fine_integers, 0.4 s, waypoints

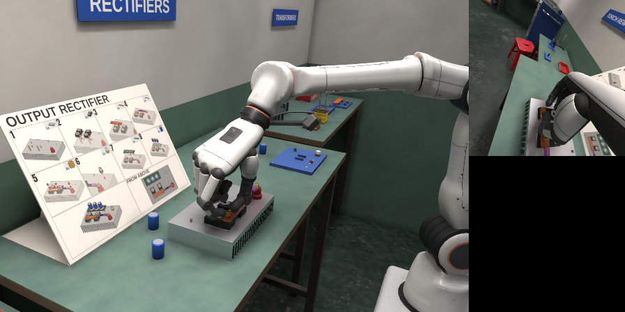R 488 326 74, 1 0 -100, 34 94 0, 5, tips 24 48 154, 25 86 156, 9 62 106, -14 57 94, -31 56 85. Base. Camera 155 950 476, 43 -83 -36, -87 -48 6
48844,32559,7376,5335,30898,-38,477,2377,4772,15422,2525,8552,15627,922,6207,10566,-1369,5681,9393,-3050,5574,8475,0,0,0

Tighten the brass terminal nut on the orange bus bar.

48940,32384,7376,5376,30910,-40,0,2477,5272,15422,2553,7890,15643,921,6188,10533,-1377,5698,9326,-2977,5577,8393,-29,-4,0
